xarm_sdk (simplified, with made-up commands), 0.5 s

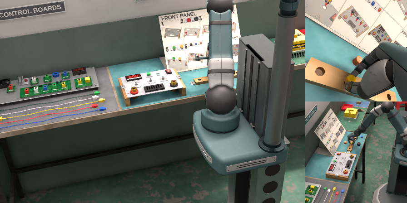R -102 -536 39, 0 1 -100, -32 -95 -1, 3, tips 15 35 124, 16 62 126, 7 44 66. Base. Camera 537 1176 1117, -16 -81 -56, -97 23 -6
arm.set_servo_cartesian([-102.5, -536.2, 38.6, -179.6, -0.1, -18.5])
arm.set_gripper_position(31)
arm.move_thumb(15.2, 34.5, 123.9)
arm.move_index(16.1, 62.0, 125.6)
arm.move_middle(6.5, 44.0, 65.6)
base.move(0.0, 0.0, 0.0)

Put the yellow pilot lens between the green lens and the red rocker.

arm.set_servo_cartesian([-68.3, -544.9, 89.0, -179.6, -0.1, -14.7])
arm.set_gripper_position(0)
arm.move_thumb(16.5, 50.8, 118.2)
arm.move_index(18.6, 43.8, 119.3)
arm.move_middle(6.6, 45.0, 63.0)
